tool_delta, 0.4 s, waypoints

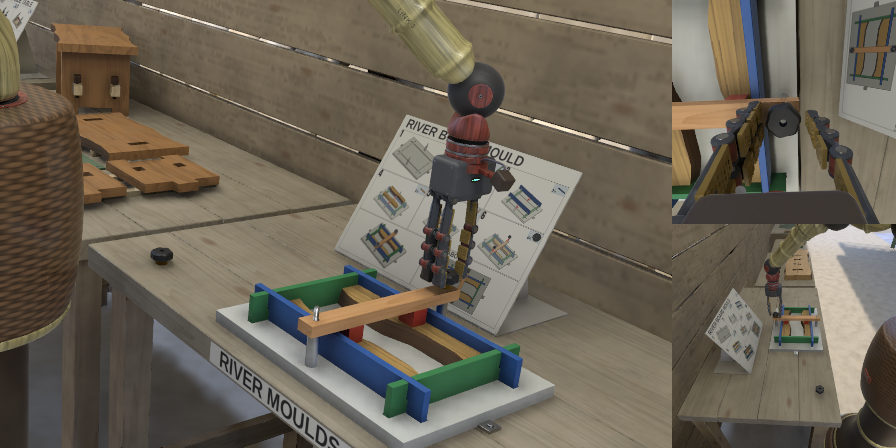R 227 500 1315, 0 100 0, 78 1 63, 48. Base. Camera 1464, 3 32 95, 99 -10 0

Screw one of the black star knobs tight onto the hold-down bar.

R500500500500500425485 B500500500
